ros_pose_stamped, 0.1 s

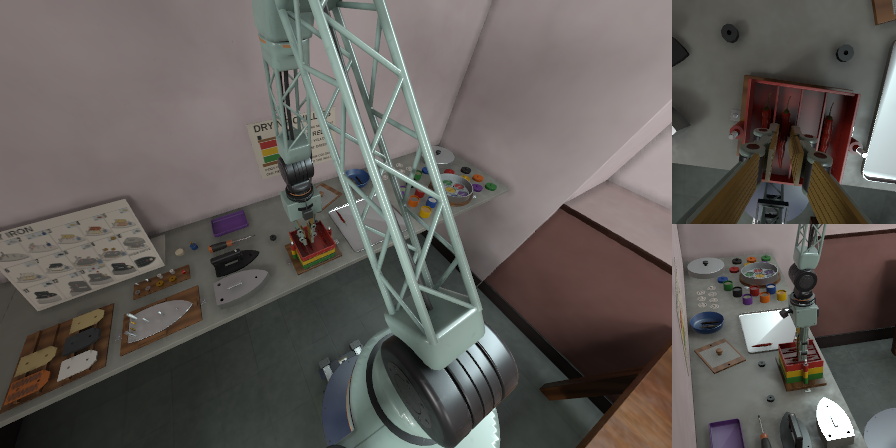R 602 15 111, -1 0 -100, 0 -100 0, 17. Base. Head -28 49. Camera 49 174 838, 58 -31 -75, -47 -88 0
pose: {position: {x: 0.6021, y: 0.0152, z: 0.1112}, orientation: {x: 1.000, y: -0.002, z: -0.003, w: 0.001}}
gripper: {position: 0.0174}
base: {forward: 0.0000, left: 0.0000, turn_left: 0.000}
head: {pan: -0.485, tilt: 0.850}

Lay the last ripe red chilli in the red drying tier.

pose: {position: {x: 0.6021, y: 0.0152, z: 0.1222}, orientation: {x: 1.000, y: -0.002, z: -0.002, w: 0.001}}
gripper: {position: 0.0262}
head: {pan: -0.482, tilt: 0.848}
